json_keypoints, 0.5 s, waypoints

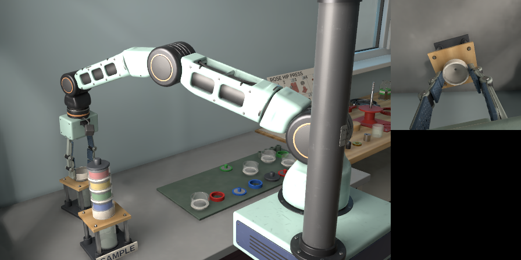R 711 249 919, 13 2 -99, -25 97 -1, 57. Base. Camera -412 620 1436, 76 -55 -34, -60 -80 -3
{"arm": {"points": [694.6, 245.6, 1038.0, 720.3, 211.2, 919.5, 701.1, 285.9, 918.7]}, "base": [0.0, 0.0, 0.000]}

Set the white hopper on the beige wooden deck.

{"arm": {"points": [694.5, 245.3, 1029.1, 720.0, 212.8, 910.6, 701.7, 284.0, 909.9]}, "base": [-0.1, -0.2, 0.000]}
